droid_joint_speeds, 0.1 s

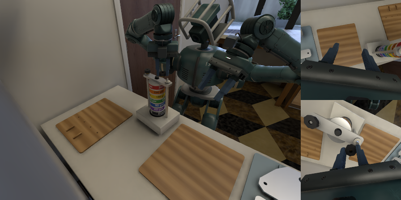R joints 134 19 -97 75 -50 107 -143, 421 -73 316, -1 0 -100, -40 92 0, 27. L joints 118 42 -76 95 -78 87 23, 492 129 321, 47 -34 -81, -59 -81 0, 63. Torso joints 242. Base. Camera 914 168 573, -69 -43 -59, -50 86 -4

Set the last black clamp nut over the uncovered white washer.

[-0.10, -0.27, 0.11, -0.25, -0.07, 0.07, -0.42, 0.85, -0.01, 0.01, 0.00, -0.01, 0.00, -0.01, -0.02, 0.42, 0.000, 0.000, 0.000, 0.00]
